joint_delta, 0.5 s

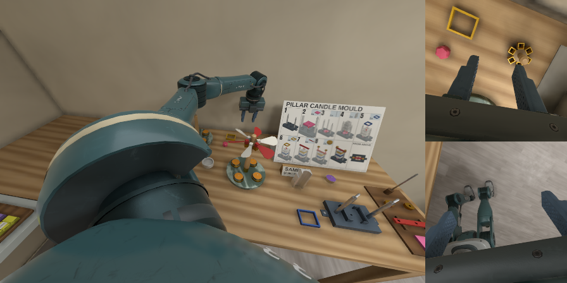R joints -18 141 39 84 -43 102 -154, 411 -301 1296, 0 0 -100, 0 -100 0, 110. L joints 85 59 -89 56 -98 81 -123, 544 544 956, 8 14 -99, 85 -52 0, 44. Torso joints 419. Base. Head 61 41. Camera 71 74 1356, 37 66 -65, 87 -49 0

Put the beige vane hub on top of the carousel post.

R500500500500500500500500 L440388501383495402386500
